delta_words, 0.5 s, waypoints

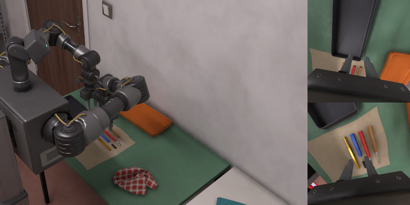R -178 1324 1460, -1 100 0, 85 0 53, 34. L -268 1292 1611, -1 100 0, 74 0 67, 34. Base. Camera 2182, 3 61 79, 100 -5 0

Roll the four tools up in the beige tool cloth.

R right 25 up 5 away 4 cw 41 L right 113 down 22 near 26 cw 1 B500500500
